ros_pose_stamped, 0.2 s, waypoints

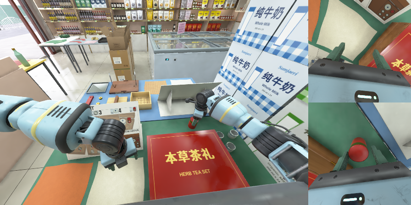R 573 -327 69, 1 1 -100, 87 -50 0, 67. L 324 99 163, 0 0 -100, 35 -94 0, 85. Base. Head -6 42. Camera 164 -8 632, 74 -7 -67, -10 -100 0
right_pose: {position: {x: 0.5733, y: -0.3270, z: 0.0692}, orientation: {x: -0.866, y: -0.499, z: -0.007, w: 0.002}}
right_gripper: {position: 0.0673}
left_pose: {position: {x: 0.3243, y: 0.0987, z: 0.1632}, orientation: {x: -0.984, y: -0.175, z: -0.001, w: 0.001}}
left_gripper: {position: 0.0850}
base: {forward: 0.0000, left: 0.0000, turn_left: 0.000}
head: {pan: -0.099, tilt: 0.740}

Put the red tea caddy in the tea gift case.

right_pose: {position: {x: 0.5736, y: -0.3272, z: 0.0645}, orientation: {x: -0.866, y: -0.500, z: -0.008, w: 0.001}}
right_gripper: {position: 0.0613}
left_pose: {position: {x: 0.3244, y: 0.0985, z: 0.1633}, orientation: {x: -0.984, y: -0.175, z: -0.001, w: 0.001}}
base: {forward: -0.0002, left: 0.0000, turn_left: 0.000}
